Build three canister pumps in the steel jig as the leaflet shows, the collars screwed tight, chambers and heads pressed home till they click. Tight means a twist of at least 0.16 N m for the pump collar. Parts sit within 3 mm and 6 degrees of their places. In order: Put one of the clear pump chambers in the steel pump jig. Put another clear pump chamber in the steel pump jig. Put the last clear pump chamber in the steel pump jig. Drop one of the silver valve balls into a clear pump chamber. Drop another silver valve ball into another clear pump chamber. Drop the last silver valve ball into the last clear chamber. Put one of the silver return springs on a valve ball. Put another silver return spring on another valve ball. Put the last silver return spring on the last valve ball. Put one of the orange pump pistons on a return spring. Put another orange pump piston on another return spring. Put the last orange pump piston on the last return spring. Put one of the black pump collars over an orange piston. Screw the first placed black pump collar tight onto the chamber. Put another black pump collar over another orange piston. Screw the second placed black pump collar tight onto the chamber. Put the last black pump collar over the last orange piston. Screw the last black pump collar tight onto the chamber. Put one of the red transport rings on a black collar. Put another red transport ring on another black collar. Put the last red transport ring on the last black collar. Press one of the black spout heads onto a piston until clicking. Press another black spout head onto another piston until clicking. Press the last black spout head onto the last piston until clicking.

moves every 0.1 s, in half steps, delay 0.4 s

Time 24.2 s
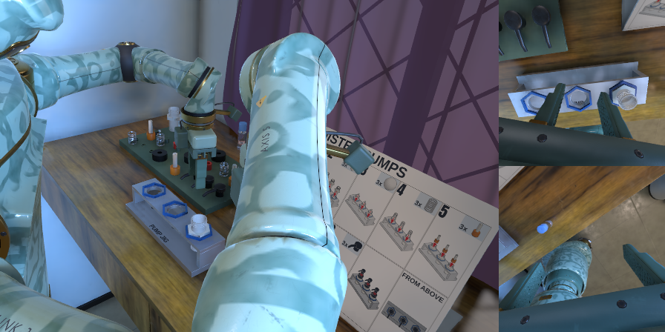C530 R512583344500600501533501406110e500551275 L481620446500600499536499407046e432575498

L471502633
L471502633
L473502634
L473502634
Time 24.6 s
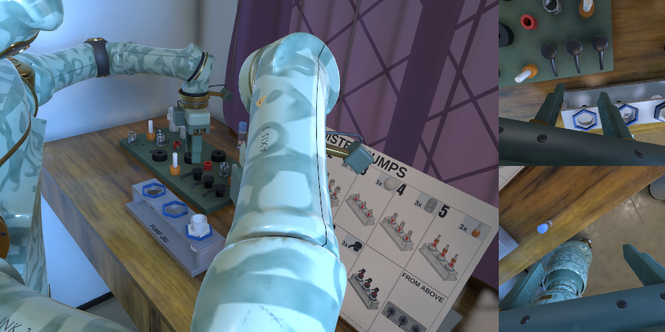C530 R512583344500600501533501406110e500551275 L476620473500600499535499406046e412575505

L471504633
L472504631
L471502633
L474502630
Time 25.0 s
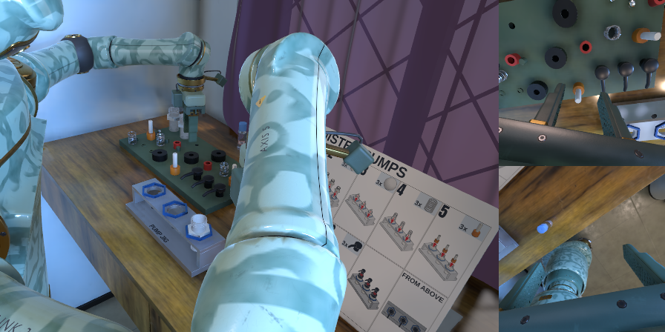C530 R512583344500600501533501406110e500551275 L470621504500600499535499406046e398575507

L476506610
L481512586
L487516557
L492518533
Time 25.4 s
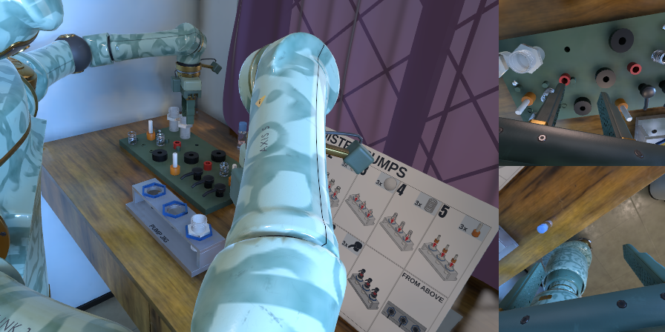C530 R512583344501600501533501406110e500551275 L465621531500600498535499406046e399575507

L498514514
hold
hold
hold
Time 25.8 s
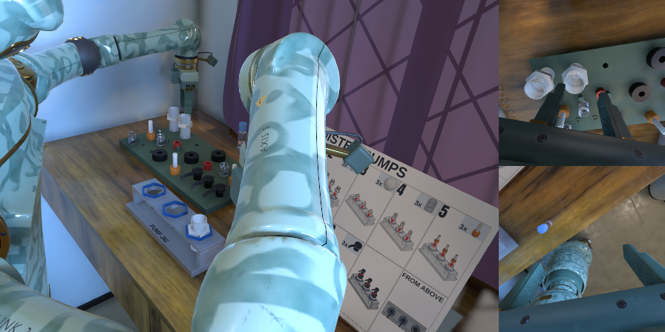C530 R512583344501600501533501406110e500551275 L462624547500600498535499406046e403577507

L498502499
L496510499
L496530499
L498544499
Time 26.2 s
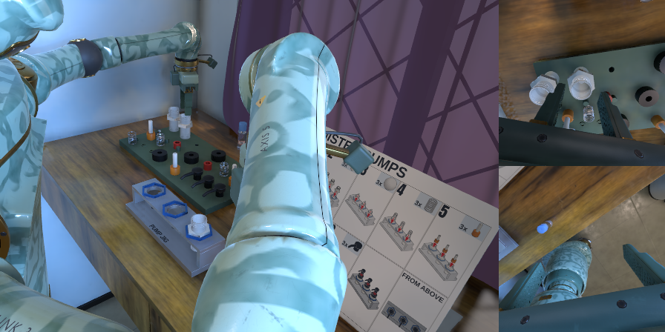C530 R512583344500600501533501406110e500551276 L462625548500600499535499406046e404577506

L500538500
L500522500
hold
hold
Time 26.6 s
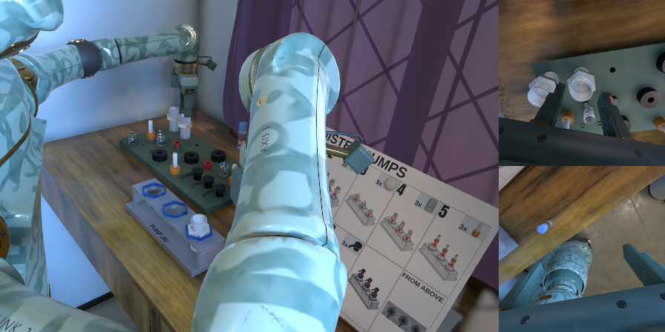C530 R512583344500600501533501406110e500551276 L461629548499600500535500406046e403579506

hold
L498500499500500500460
L498498499500500500460
L498498499500500500460
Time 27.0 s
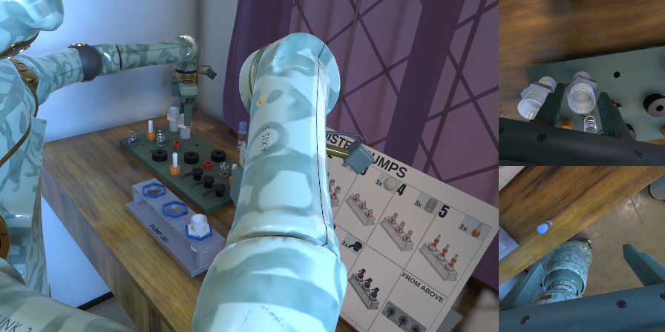C530 R512583344500600501533501406110e500551276 L462634548500600500535500406046e403580506

L500498500500500500490
L500500500500500500490
L501498498500500500490
hold
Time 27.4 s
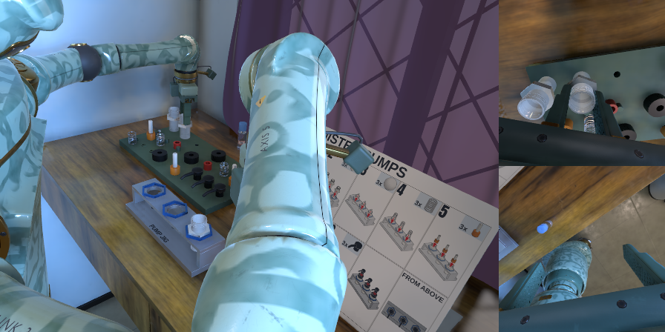C530 R512583344500600501533500406110e500551276 L461634548499600500535500406030e403580506

L498498499
hold
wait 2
L500482500
L500464500
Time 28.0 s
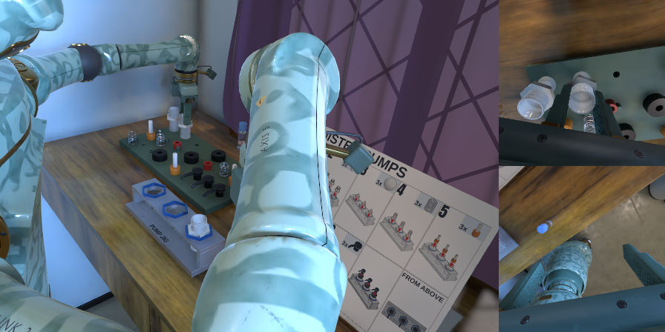C530 R512583344500600501533501406110e500551276 L462634548499600500535500406030e403580506

L498442499
L498430499
L498424499
L502426492
